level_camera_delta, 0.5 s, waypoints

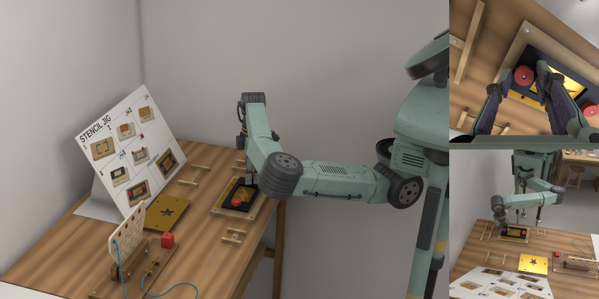R 89 994 1692, 0 100 0, 19 0 -98, 37. Base. Camera 1048, 0 47 88, 100 -1 0

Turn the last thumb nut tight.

R500500500500377500500 B500500500
